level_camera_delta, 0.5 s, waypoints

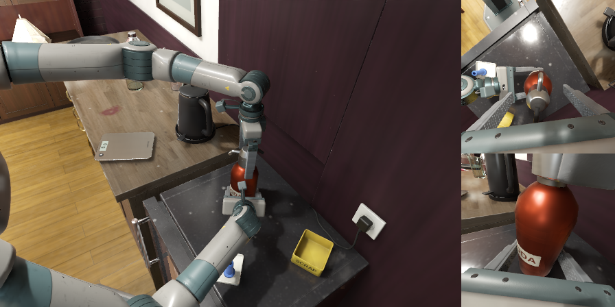R 78 805 679, 4 51 86, 100 0 -4, 89. L 76 640 673, 0 100 0, -10 0 99, 128. Base. Camera 855, 3 68 74, 100 -4 0

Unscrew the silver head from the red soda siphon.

R500500500500500500490 L501500500500515500500 B500500500
